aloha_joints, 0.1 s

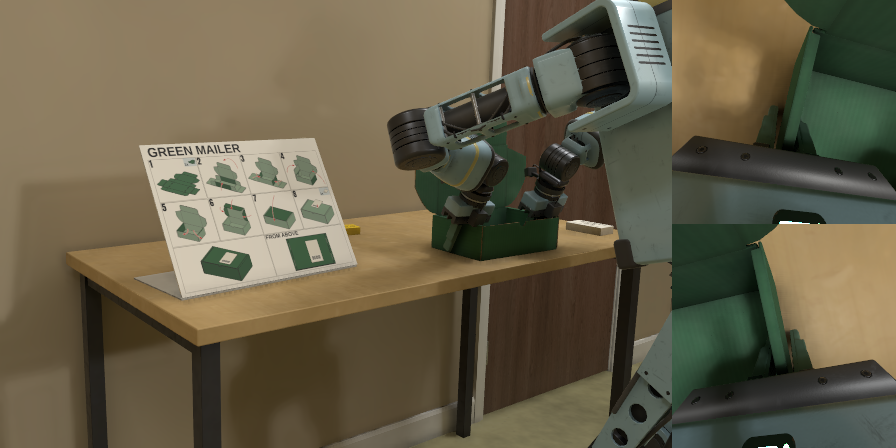R joints 102 27 -118 106 47 -65 96, 482 -124 22, 41 -5 -91, 0 -100 5, 19. L joints 84 31 -95 104 41 -77 81, 489 125 21, 40 5 -91, 1 -100 -5, 19. Torso joints 470. Base. Camera -762 1293 379, 82 -55 -18, -56 -83 1
[1.459, 0.544, -1.653, 1.819, 0.710, -1.350, 1.422, 0.17, 1.774, 0.468, -2.062, 1.847, 0.828, -1.137, 1.674, 0.17, 0.470, 0.000, 0.000, 0.000]

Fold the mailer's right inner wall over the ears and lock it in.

[1.448, 0.534, -1.670, 1.807, 0.660, -1.352, 1.447, 0.23, 1.762, 0.450, -2.079, 1.824, 0.792, -1.135, 1.702, 0.23, 0.467, 0.000, 0.000, 0.000]
